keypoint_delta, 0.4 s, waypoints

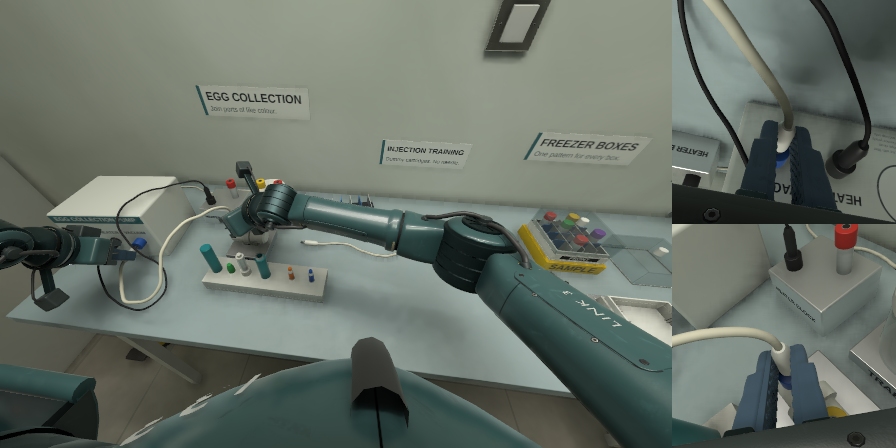R -237 376 415, -67 57 48, 59 2 80, 12. L -466 412 331, 1 83 56, -100 -1 3, 12. Base. Camera 482, 0 69 72, 100 0 0

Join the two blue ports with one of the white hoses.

R500503500508504509494503491 L501503503510498502488498503 B500500500
